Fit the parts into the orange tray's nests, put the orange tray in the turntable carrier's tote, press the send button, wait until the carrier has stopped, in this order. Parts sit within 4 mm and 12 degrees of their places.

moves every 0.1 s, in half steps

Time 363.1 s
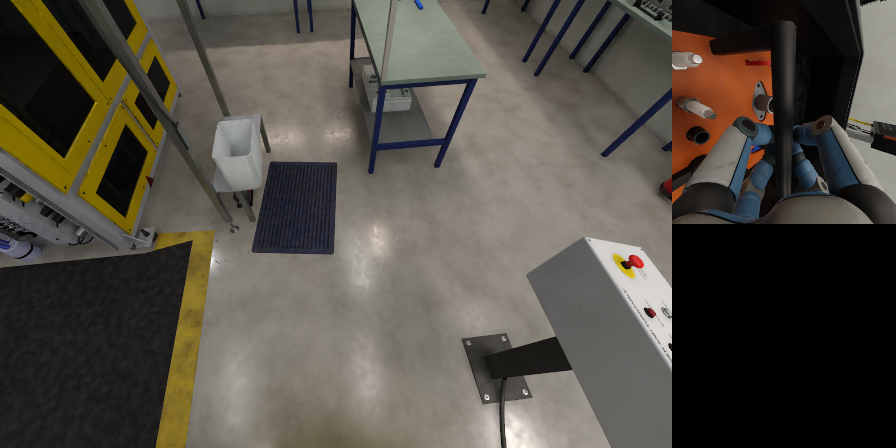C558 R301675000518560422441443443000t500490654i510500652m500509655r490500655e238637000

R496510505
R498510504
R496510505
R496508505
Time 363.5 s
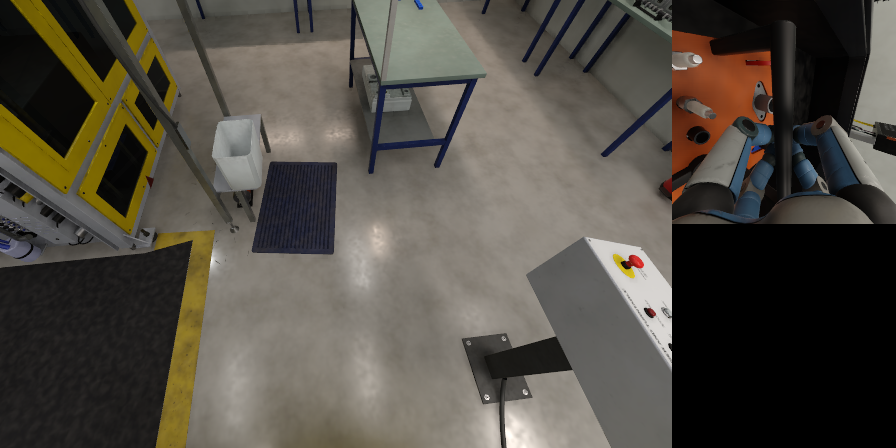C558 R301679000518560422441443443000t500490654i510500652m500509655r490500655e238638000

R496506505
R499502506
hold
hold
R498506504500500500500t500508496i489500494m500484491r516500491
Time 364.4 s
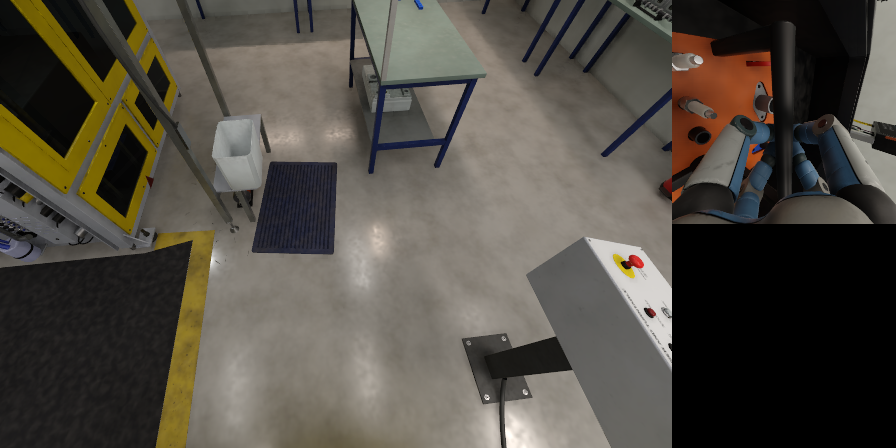C558 R301680000518559421441442443008t500486654i514500653m500513656r486500656e238638000

Rt500477502i527500503m500527500r476500501
R498506501t500479502i526500503m500527499r479500501
Rt500487502i514500503m500515500
Ri503500502m500504501r495500501
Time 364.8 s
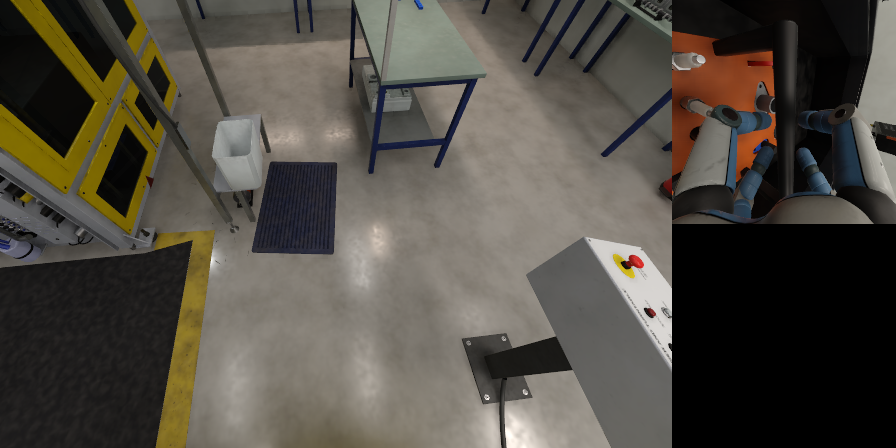C558 R301680000518559422441443443055t500464657i538500656m500538656r465500657e238638000

Rm500498501
hold
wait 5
R500504500
hold
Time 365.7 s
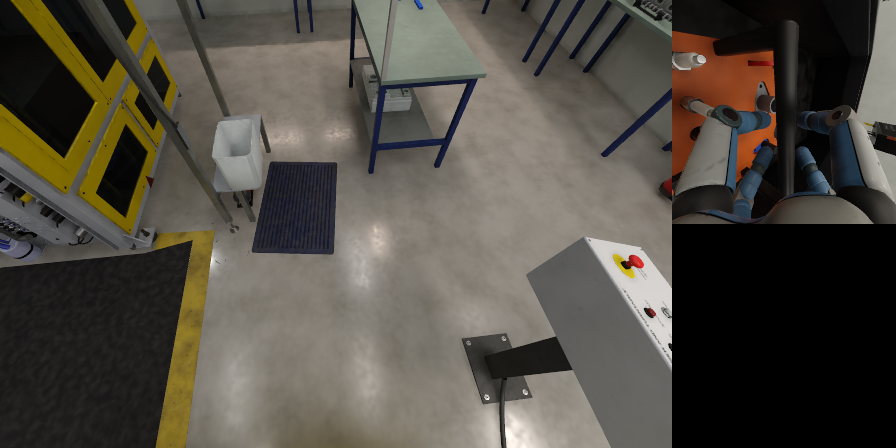C558 R301680000518559422441443443053t500464657i536500658m500536657r464500658e238638000

hold
hold
R497492512
R492482526
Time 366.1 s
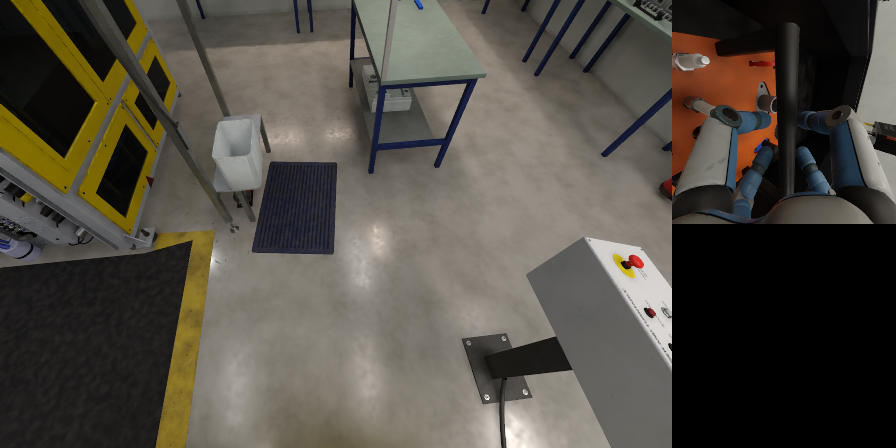C558 R301679000518560422441443443053t500464657i536500658m500536657r464500658e238638000

R489472539
R489466544
R490458546
R491448540502502503500e495484519
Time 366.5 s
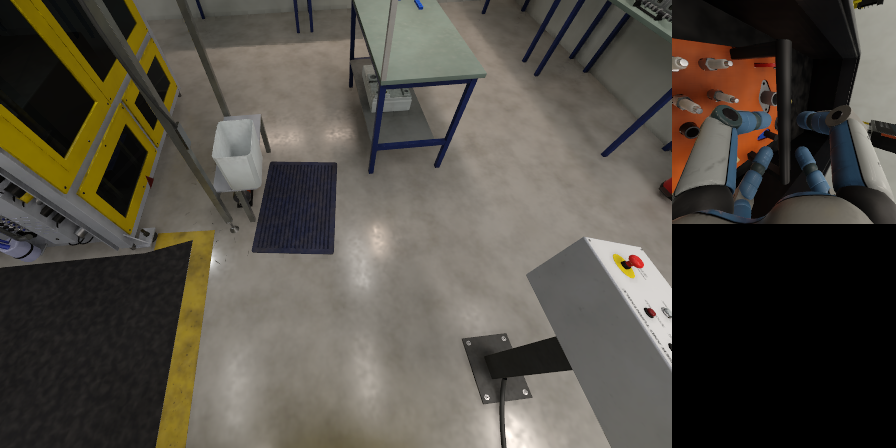C558 R299671000518559422441443443053t500464657i536500658m500536657r464500658e234633000

R496434528503504508500e516490505
R503424513505504509500
R507420502506506511500
R507426499504506512500
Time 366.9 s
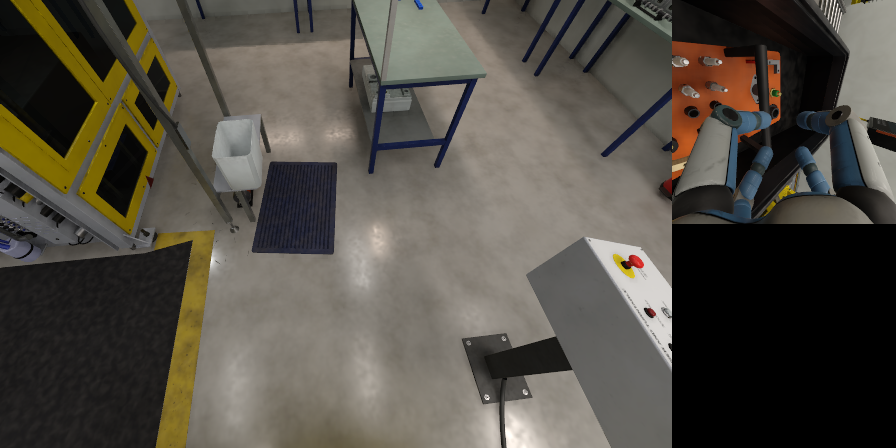C558 R299657000513562423443441443053t500464657i536500658m500536657r464500658e240631000

R508444501503504508500
R506464501502504506500
R500482500
hold
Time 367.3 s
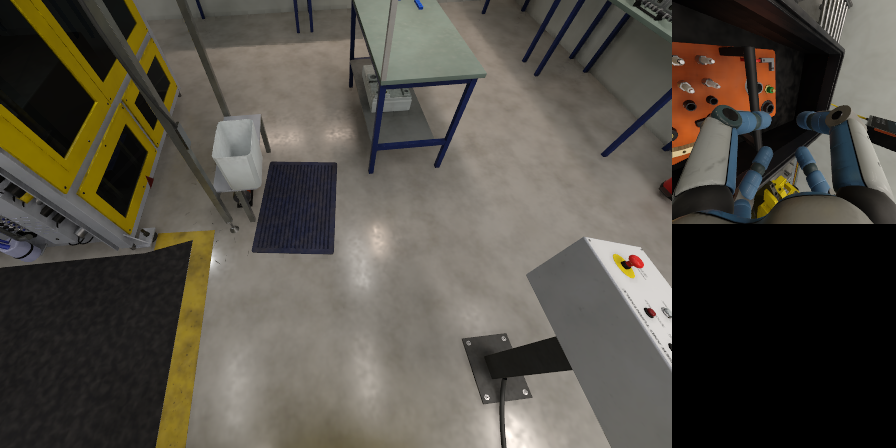C558 R300648000509565424445440442053t500464657i536500658m500536657r464500658e249629000

hold
hold
hold
hold
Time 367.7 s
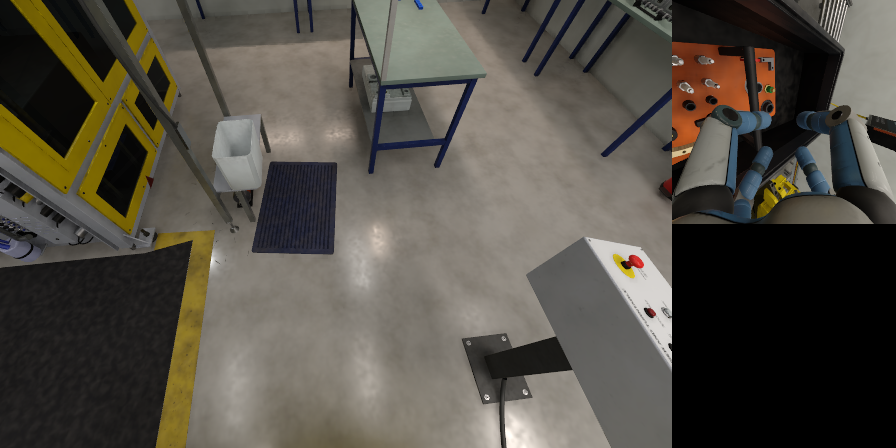C558 R300648000508564424444440443053t500464657i536500658m500536657r464500658e250629000

hold
hold
hold
R497504500
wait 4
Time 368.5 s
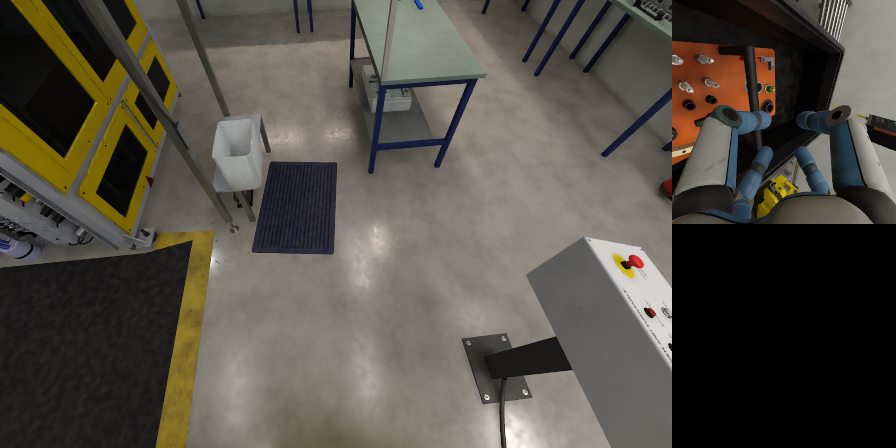C558 R300648000508564424444440443053t500464657i536500658m500536657r464500658e250629000

B497500501
B491500504
R500502503 B484500507
B477500510
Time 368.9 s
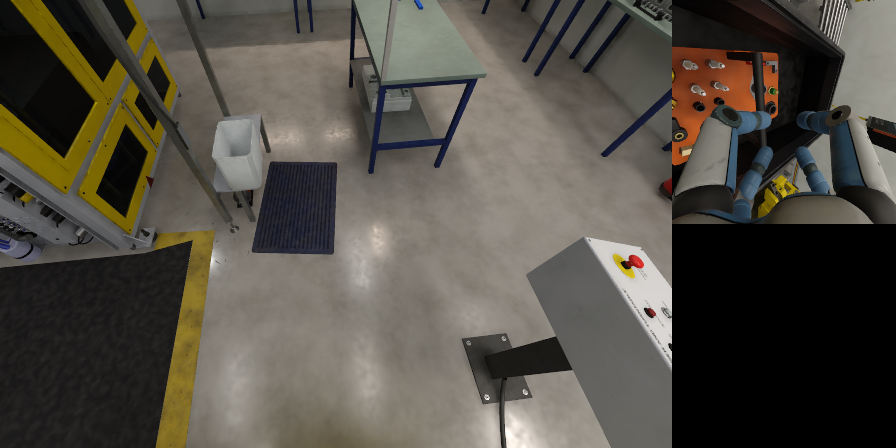C558 R301648000509564424445440442053t500464657i536500658m500536657r464500658e250629000

B471500512
B466500515
B460499518
B454499520
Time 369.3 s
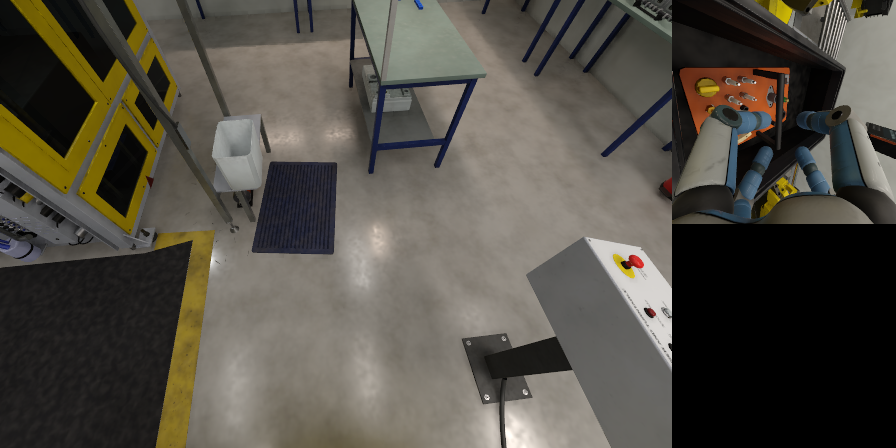C558 R306648000513564425448440439053t500464657i536500658m500536657r464500658e251629010

B449499520
R498502501 B445499521
B441499524
B437498526
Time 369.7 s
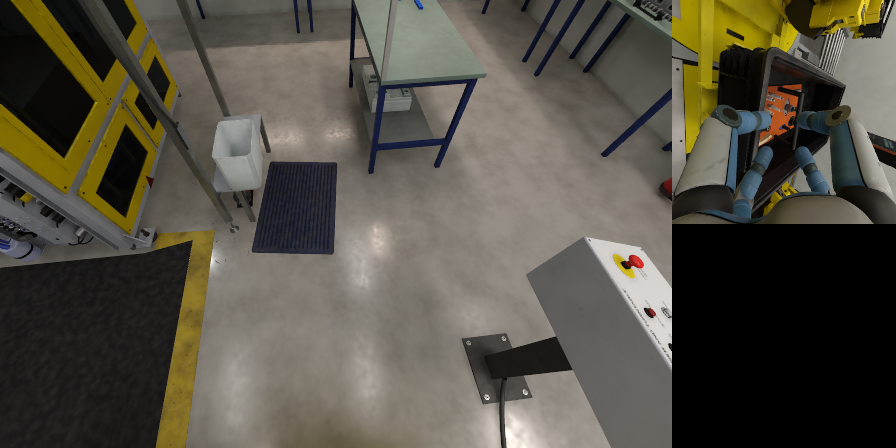C558 R311648000518564426452440436053t500464657i536500658m500536657r464500658e251629035

B434498527
B432498527
B430498527
B428498529
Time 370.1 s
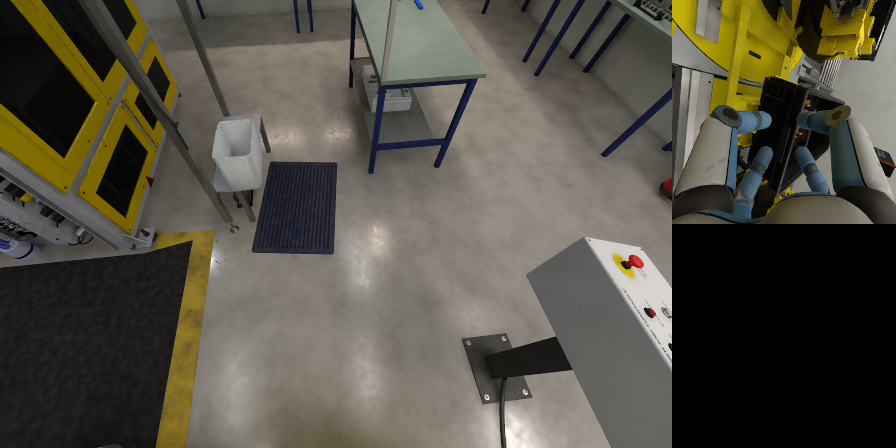C558 R315648000525564427458440432053t500464657i536500658m500536657r464500658e248629067

R500502503 B428498528
B428498529
B428498529
B429498528
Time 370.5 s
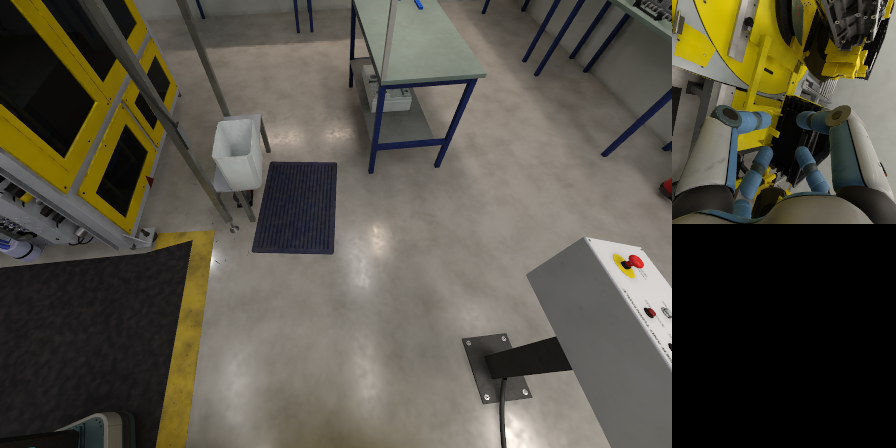C558 R315648038531564430464440429053t500464657i536500658m500536657r464500658e242629101

B431498527
B434498526
B437498525
R499504498 B440499524
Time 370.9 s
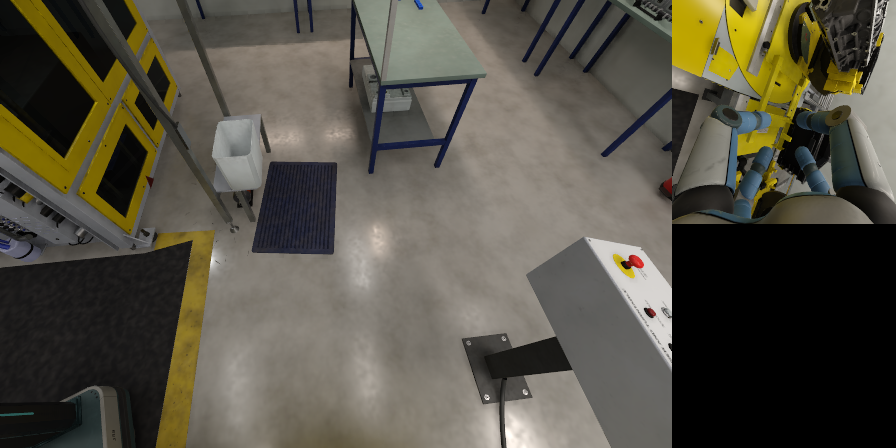C558 R312648074537564433470439426053t500464657i536500658m500536657r464500658e234629131

B444499522
B448499521
B453499519
R499504498 B459499516
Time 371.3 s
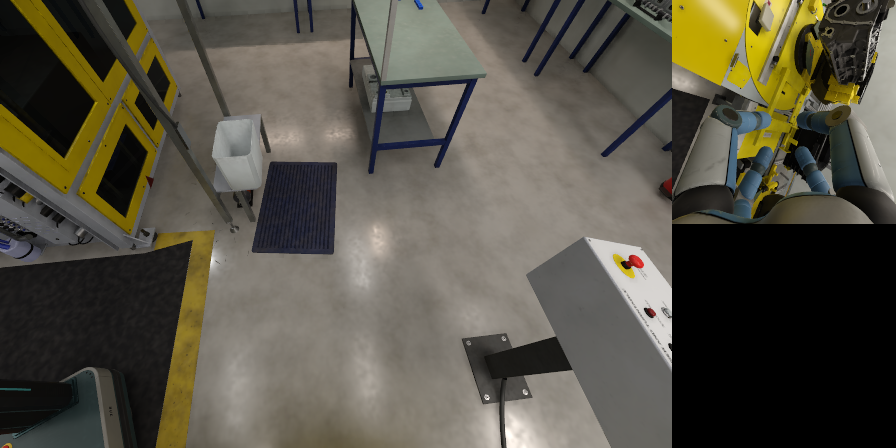C558 R308648102541564435475439424053t500464657i536500658m500536657r464500658e226629155

B465499514
B470499512
B476500509
R499504498 B483500506
